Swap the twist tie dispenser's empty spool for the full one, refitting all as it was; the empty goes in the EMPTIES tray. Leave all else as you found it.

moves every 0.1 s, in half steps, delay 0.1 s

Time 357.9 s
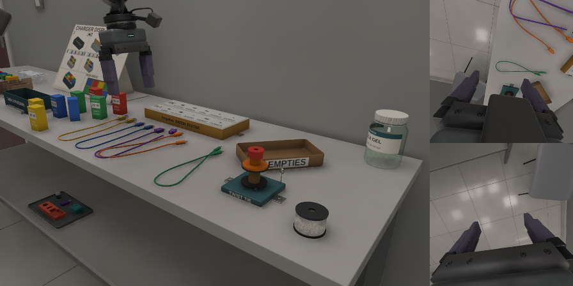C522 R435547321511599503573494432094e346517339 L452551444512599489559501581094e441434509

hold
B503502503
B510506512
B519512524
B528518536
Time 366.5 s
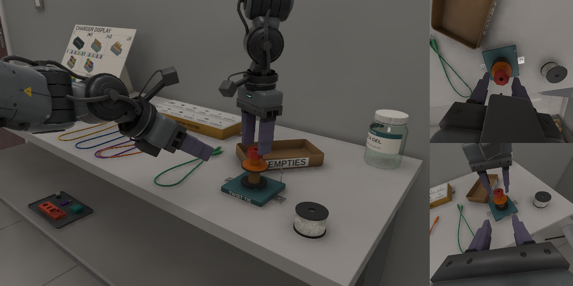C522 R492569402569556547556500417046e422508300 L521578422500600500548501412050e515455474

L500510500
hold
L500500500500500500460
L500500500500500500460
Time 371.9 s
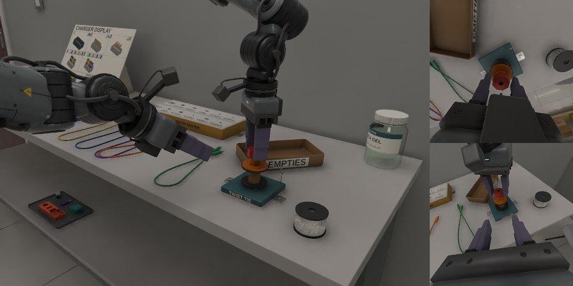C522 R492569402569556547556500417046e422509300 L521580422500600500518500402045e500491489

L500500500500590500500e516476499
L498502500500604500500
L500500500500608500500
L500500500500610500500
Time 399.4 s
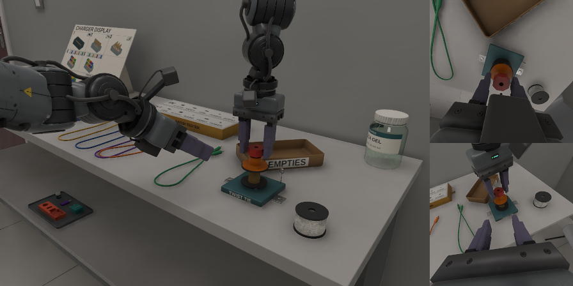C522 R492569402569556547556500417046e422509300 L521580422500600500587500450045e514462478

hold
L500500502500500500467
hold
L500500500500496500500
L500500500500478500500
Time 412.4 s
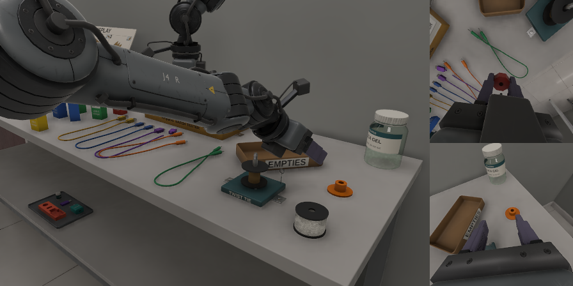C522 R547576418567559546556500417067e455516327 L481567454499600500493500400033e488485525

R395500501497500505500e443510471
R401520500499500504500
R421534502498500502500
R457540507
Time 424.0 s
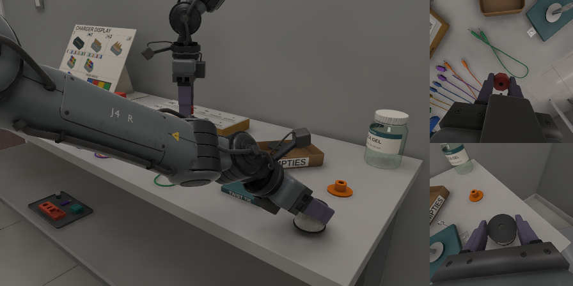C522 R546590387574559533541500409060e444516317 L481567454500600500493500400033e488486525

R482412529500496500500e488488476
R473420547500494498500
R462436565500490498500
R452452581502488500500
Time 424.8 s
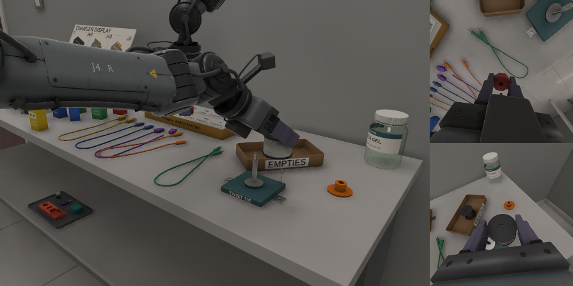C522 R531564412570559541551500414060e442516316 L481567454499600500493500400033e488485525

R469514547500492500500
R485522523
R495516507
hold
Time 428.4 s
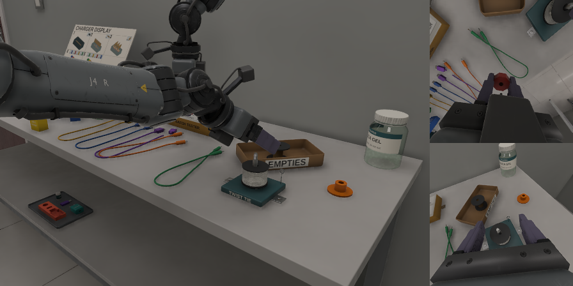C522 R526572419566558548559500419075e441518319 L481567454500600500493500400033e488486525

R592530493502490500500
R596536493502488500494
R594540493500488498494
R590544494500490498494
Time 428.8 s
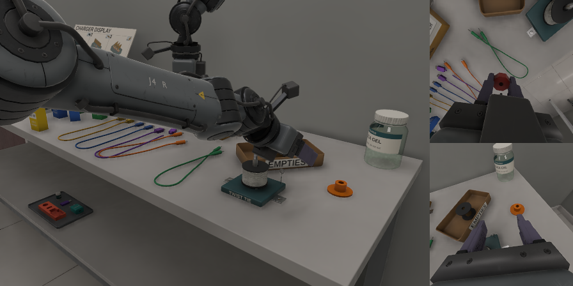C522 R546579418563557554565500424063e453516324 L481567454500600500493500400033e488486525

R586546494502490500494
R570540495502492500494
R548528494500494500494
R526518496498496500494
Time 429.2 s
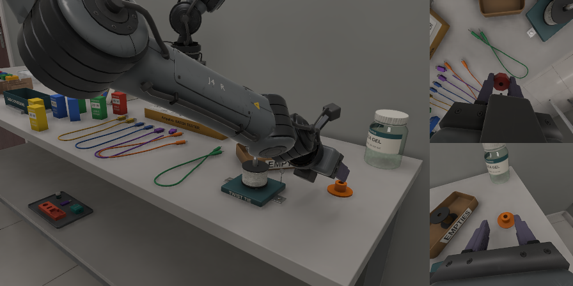C522 R563588417559555559570500429051e467513336 L481567454500600500493500400033e488486525

R512508496498500500495
hold
R498502500
hold
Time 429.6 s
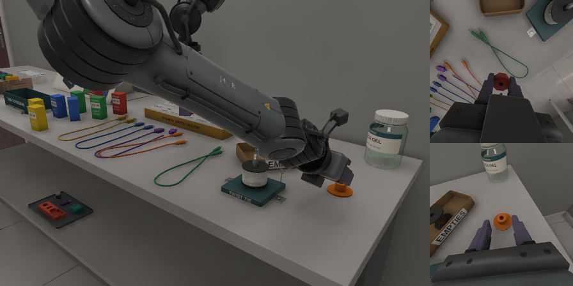C522 R565589416559556559571500429046e470511340 L481567454500600500493500400033e488486525

R503506506
R510514513
R520524521
R527532528
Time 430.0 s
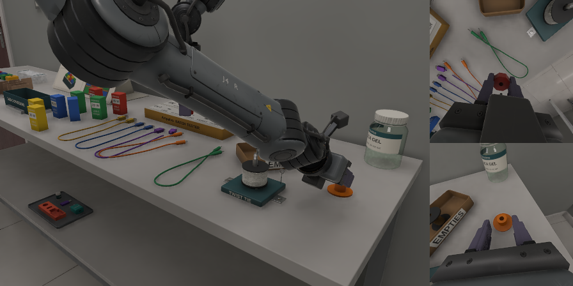C522 R567592418559556559571500429046e471511343 L481567454500600500493500400033e488486525

R525532528
R520522521500500500500
R514512510
hold
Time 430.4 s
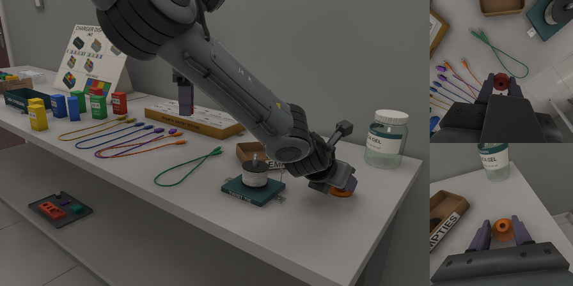C522 R572597424559555559571500429046e477507362 L481567454500600500493500400033e488486525

hold
hold
hold
hold
R500500500500500500494
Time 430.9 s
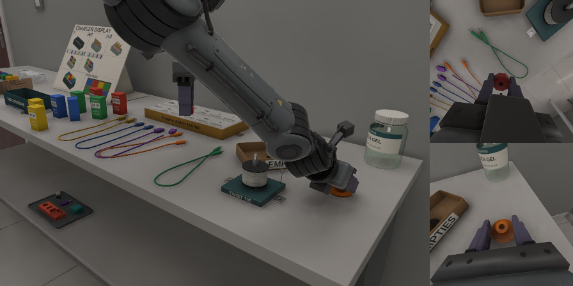C522 R572597424559556559571500429046e478505367 L481567454500600500493500400033e488486525

hold
R500500500
hold
hold
R500500500500500500494
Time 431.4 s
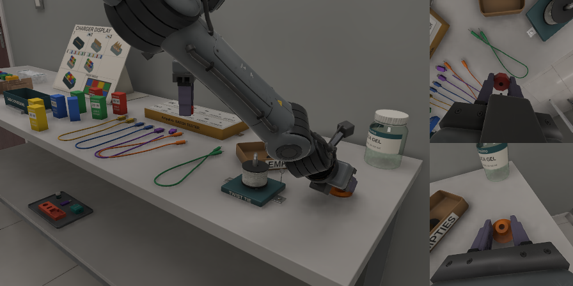C522 R572597424559556559571500429040e478505367 L481567454500600500493500400033e488486525

hold
R500500500500500500494
hold
R500500500500500500494
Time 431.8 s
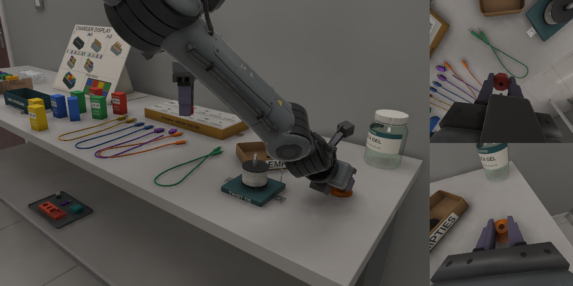C522 R572597424559556559571500429028e478505367 L481567454500600500493500400033e488486525

hold
R500500500500500500494
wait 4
R500486500
R500468500
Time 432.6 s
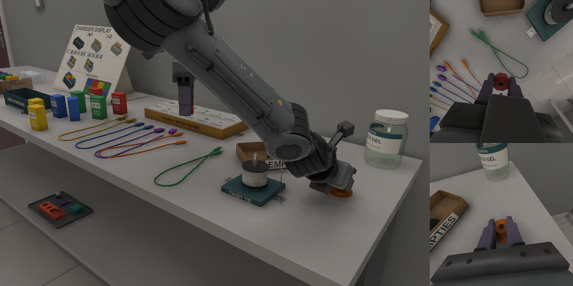C522 R572597424559556559571500429025e478505367 L481567454500600500493500400033e488486525

R495448497
R488434500
R476426502500502500500
R464422502502504500500
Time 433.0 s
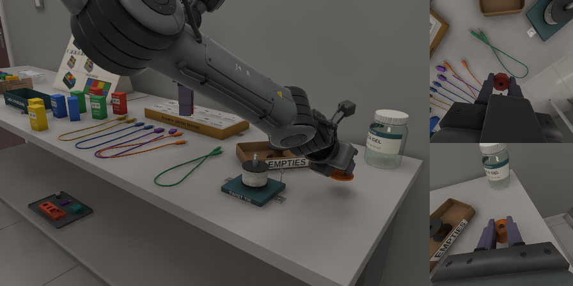C522 R570585423559556558570500429025e475509348 L481567454500600500493500400033e488486525

R444426503502506500500
R425438502502508498500
R412458504502508498500
R401476504500510500500
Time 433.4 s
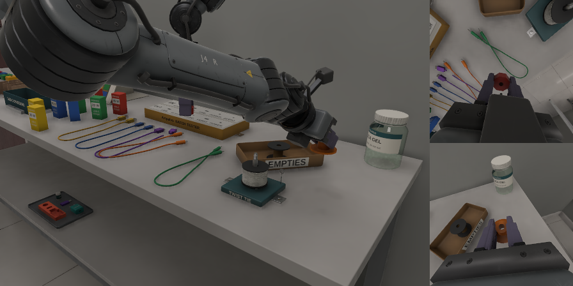C522 R557571423562556555566500425025e465512331 L481567454499600500493500400033e488486525

R399488504500512500500e430524469
R397496502502510500500e429522477
R405502503502510500500
R417504501500510500500
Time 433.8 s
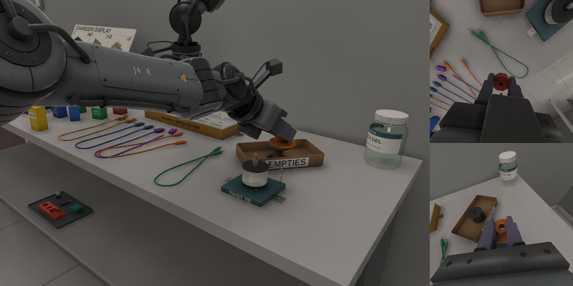C522 R534568423566556550560500420025e451516323 L481567454499600500493500400033e488485525

R439510502500508500500
R468520501
R490518502
R496510501
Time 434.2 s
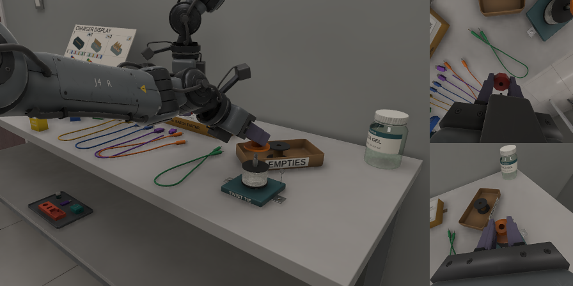C522 R523571423569556547556500417025e442519322 L481567454500600500493500400033e488485525

R498502500
R500500500
hold
R502504500
R502512500
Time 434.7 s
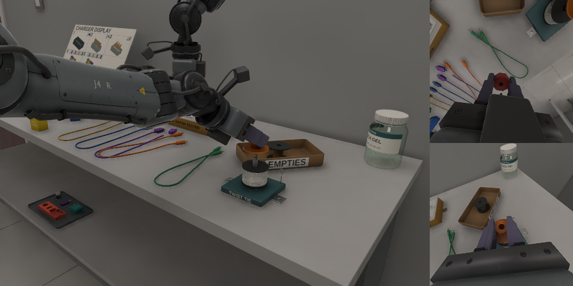C522 R523572423569556547556500417025e442519322 L481567454500600500493500400033e488485525

R500518502
R500522502
R500528500
R500532498
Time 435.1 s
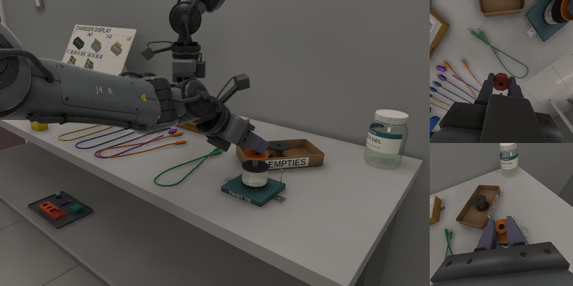C522 R523576423569556547556500417025e442519323 L481567454500600500493500400033e488485525

R500530500
R500522500
R500514500
hold
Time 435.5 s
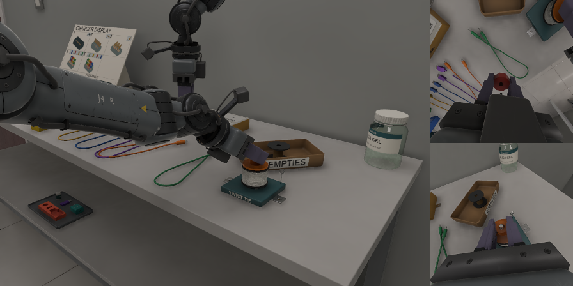C522 R523582423569556547556500417025e442520325 L481567454500600500493500400033e488485525

hold
R500502500500500500515
hold
hold
hold
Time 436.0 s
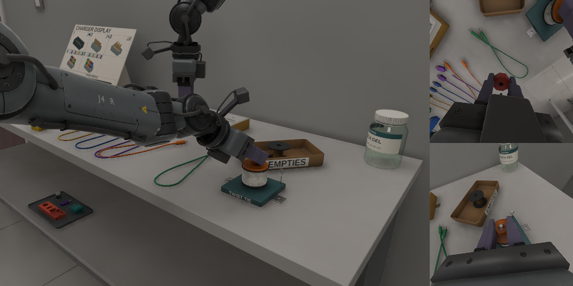C522 R524582423569556547556500417026e442520326 L481567454500600500493500400033e488485525

R500502500
hold
hold
hold
R491488493 L515502490e516492487
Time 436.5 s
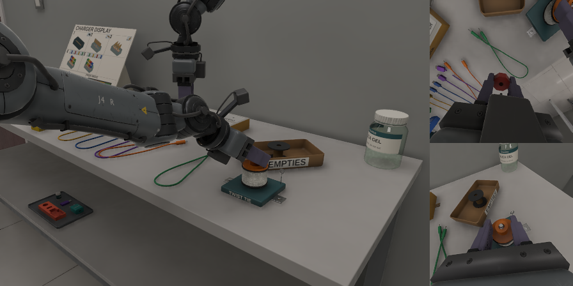C522 R523582423569556547556500417040e442520326 L481567454500600500493500400033e488485525

R480472487500500500540 L530504475e536482470
R463458471500500500540 L553506453e555470449
R445454460500500500540 L573508440e566458431
R427466449500500500540 L584510432e564454421
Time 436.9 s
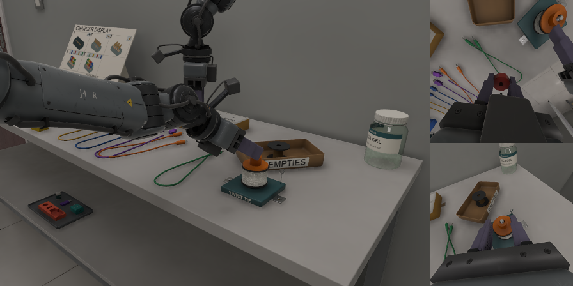C522 R517576419569556547556500417042e439519320 L490568447500600500493500400033e495482519

R418480444500500498540 L586510430e550468421
R416486445500500498530 L586510430
R421488448500500500500 L584512432500502498500
R443492461 L577514439
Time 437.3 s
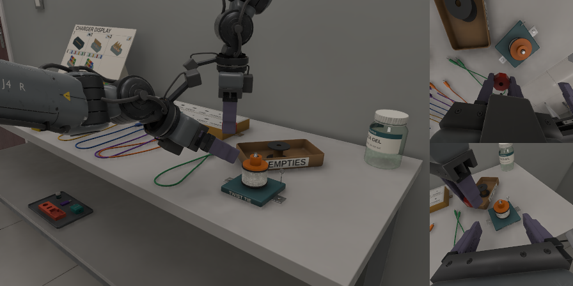C522 R499571407569556547556500417094e428513306 L509571431499600500493500400033e506475502

R464496475 L564518447
R482498491 L540526469
L516530487
R500500502 L504520499
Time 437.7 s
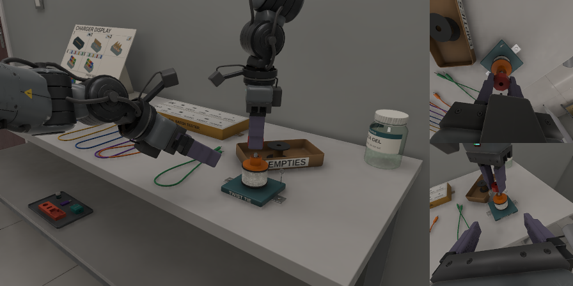C522 R492570402569556547556500417094e422509300 L521575422500600500493500400033e508477488

hold
hold
hold
L500508500
L500514500
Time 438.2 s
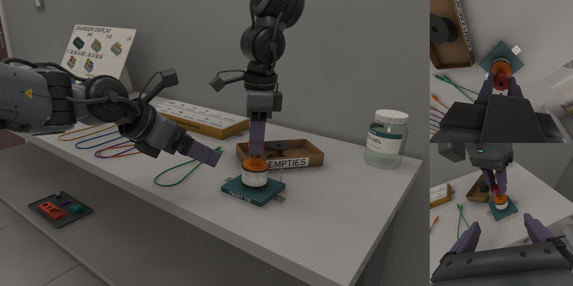C522 R492570402569556547556500417094e422509300 L521577422500600500493500400033e508478488

L500516500
L500512500
L500506500
hold
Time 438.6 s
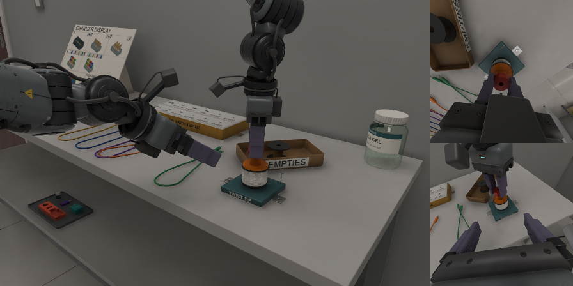C522 R492570402569556547556500417094e422509300 L521580422500600500493500400033e507480487

hold
L500504500500532500500e507486495
L500504500500568500500
L500504500500592500500
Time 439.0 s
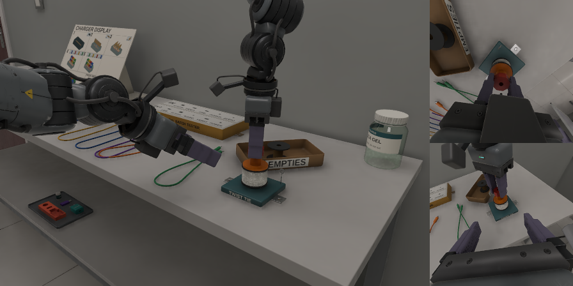C522 R492570402569556547556500417094e422509300 L521580422500600500476500403033e508478486

L500504500500604500500e514470484
L500504498500610500500
L500504498500610500500
L500504498500610500500e511466482
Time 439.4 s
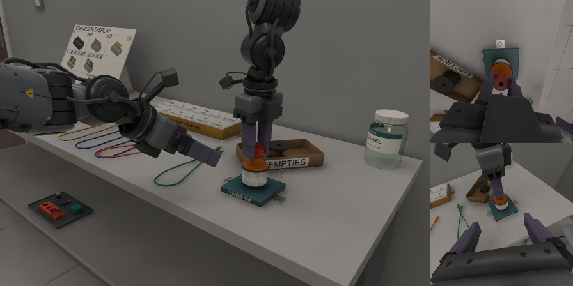C522 R492570402569556547556500417094e422509300 L521580422500600500415500448033e511472484

L500504498500612500500
L500504498500612500500
L500504498500610500500
L498504498500612500500e504482487
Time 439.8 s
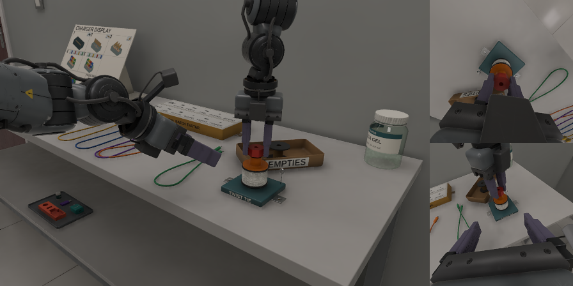C522 R492570402569556547556500417094e422509300 L521580422500600500404500528033e513465480

L498504498500612500500e501496494
L498504498500610500500e500502498
L498504498500612500500e500502498
L498504498500612500500e500500498
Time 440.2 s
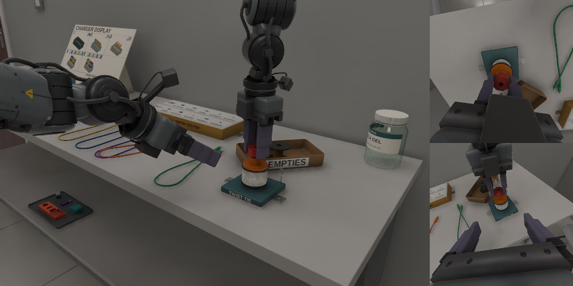C522 R493570402569556547556500417094e422509300 L521580422500600500456500590033e514463478

L498504498500612500500e500502498
L498504498500610500500e500502498
L498504500500610500500e500502498
L498504500500612500500e500502498
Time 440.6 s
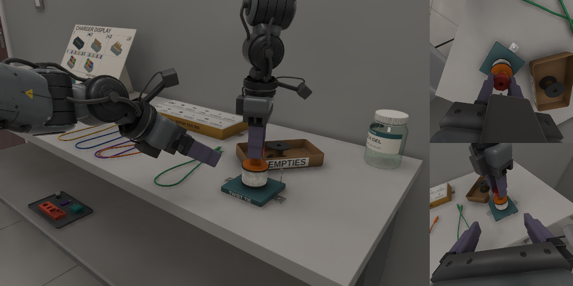C522 R493570402569556547556500417094e422509300 L521580422500600500537500593033e514462478

L498504500500612500500e498508502
L498504500500610500500e498506502
L498504500500610500500e500502498
L498504500500612500500e500500498
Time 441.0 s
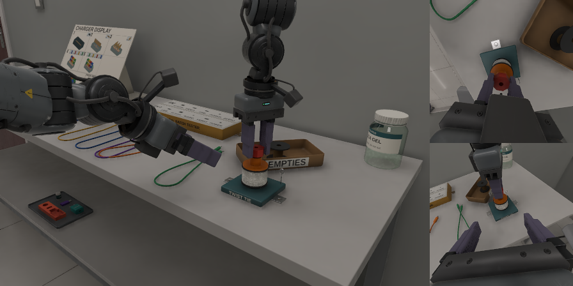C522 R492570402569556547556500417094e422509300 L521580422500600500594500535033e513463478

L498504500500612500500e500504498
L498504500500610500500e501498494
L498504500500610500500e501496494
L500504500500612500500
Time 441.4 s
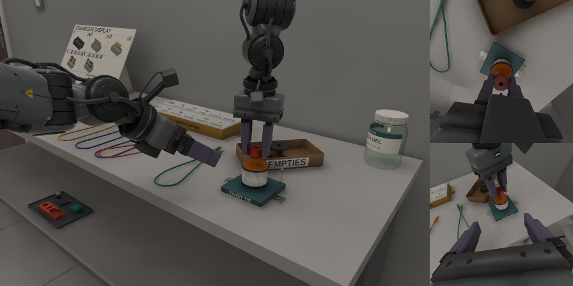C522 R492570402569556547556500417094e422509300 L521580422500600500593500464033e514462478

L500504500500608500500
L500504500500598500500
L500504500500582500500
L500504500500550500500
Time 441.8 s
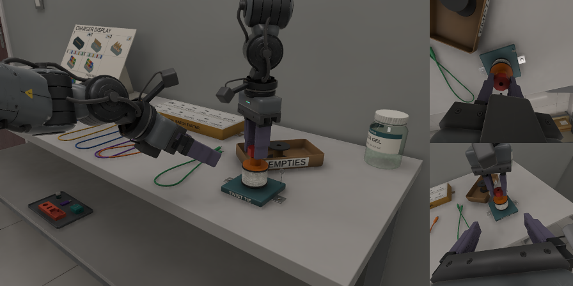C522 R492570402569556547556500417094e422509300 L521580422500600500533500406033e514457473

hold
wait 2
L500502500500500500512
hold
hold
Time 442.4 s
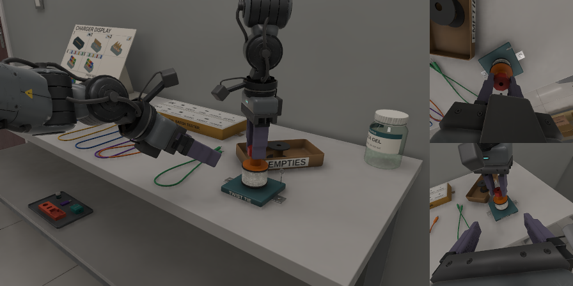C522 R492570402569556547556500417094e422509300 L521580422500600500519500402033e515455471

hold
hold
hold
L500500500500482500500
L500500500500450500500
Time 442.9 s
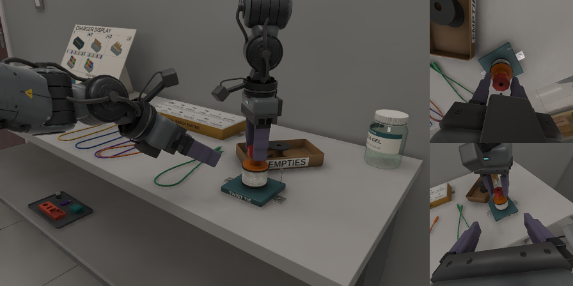C522 R492570402569556547556500417094e422509300 L521580422500600500519500402045e515455471

L500500500500420500500
L500502500500402500500
L500500500500394500500
L500500500500392500500
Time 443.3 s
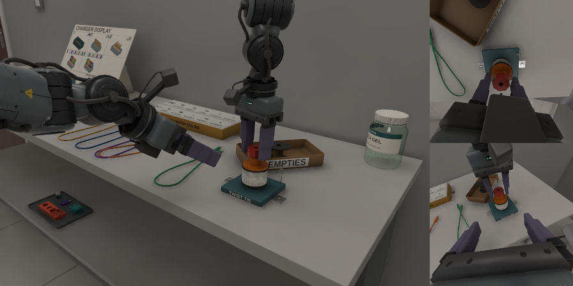C522 R492570402569556547556500417094e422509300 L521580422500600500567500426045e514460476

L500500500500392498500
L500500500500390500500
L500500500500390500500
L500500500500392500500
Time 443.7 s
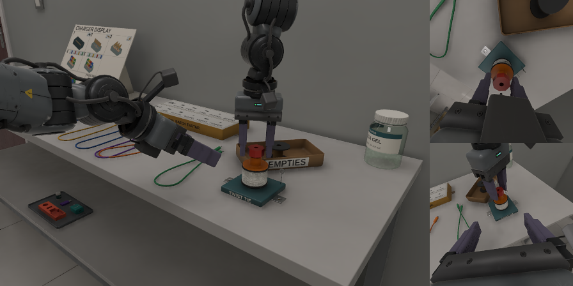C522 R492570402569556547556500417094e422509300 L521580422500600500600500500045e512468482

L500502500500392500500
L500502500500390500500
L500500500500390500500
L500500500500390500500
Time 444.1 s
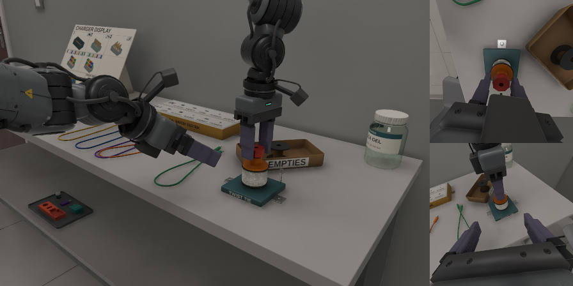C522 R492570402569556547556500417094e422509300 L521580422500600500568500574045e509476485

L500500500500390500500
L500500500500392500500
L500500500502392500500
L500500500500390500500
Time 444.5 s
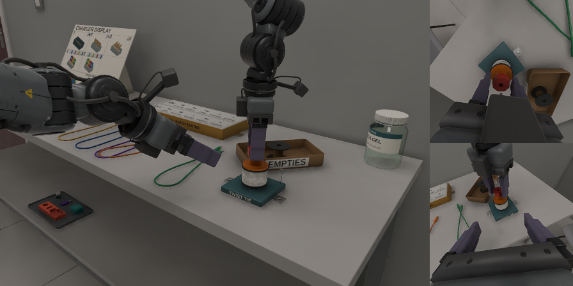C522 R492570402569556547556500417094e422509300 L521580422500600500491500600045e506483488

L500500498500390500500e492514503
L500500500500390500500e498504500
L500498498500392500500e502496498
L498500500500392500500e500500500
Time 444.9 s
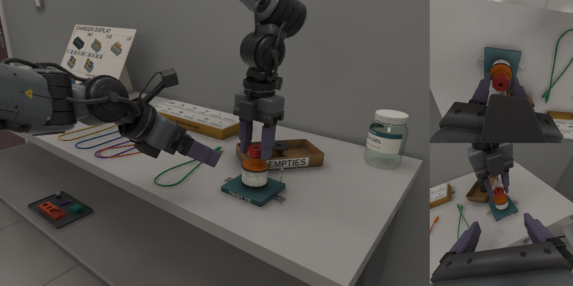C522 R492570402569556547556500417094e422509300 L521580422500600500420500560045e504486488

L500500500500390500500e502498498
L500500500500390500500
L502500500500392500500e500502500
L498502500500390500500e504496499
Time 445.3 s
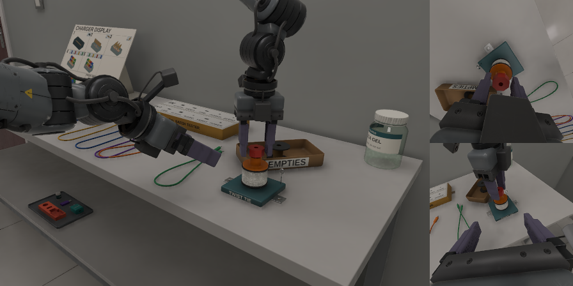C522 R493570402569556547556500417094e422509300 L521580422500600500402500482045e503487488

L502498500500390500500e502496500
L500500500500392500500e502496500
L498500500500398500500e498502500
L500500498500408500500
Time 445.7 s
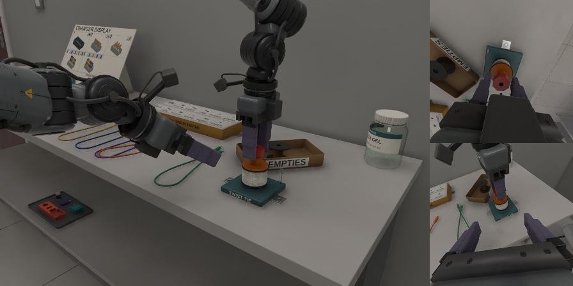C522 R492570402569556547556500417094e422509300 L521580422500600500447500415045e504486488

L500500500500434500500
L500500500500470500500
hold
hold
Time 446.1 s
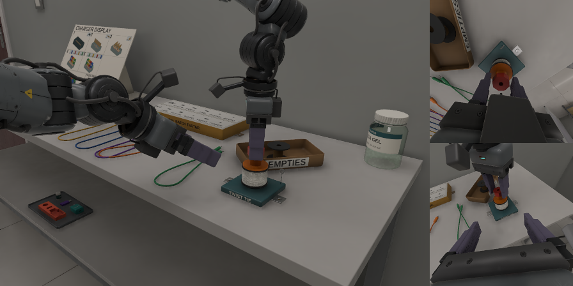C522 R492570402569556547556500417094e422509300 L521580422500600500493500400045e502489488

L500500500500502500460
L500500500500500500460
L500500500500500500460
hold
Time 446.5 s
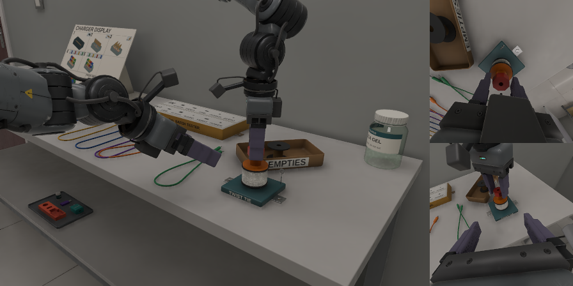C522 R492570402569556547556500417094e422509300 L521580422500600500493500400045e502489488

L500500500500500500490
L500500500500500500490
L500500500500518500490
L500500500500550500500
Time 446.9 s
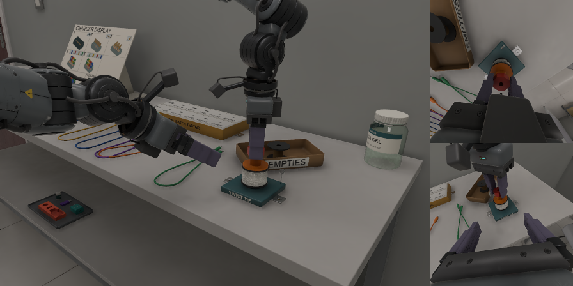C522 R492570402569556547556500417094e422509300 L521580422500600500491500400035e502489488

L500500500500578500500e514476498
L500500500500596500500
L500500500500606500500
L500500498500610500500
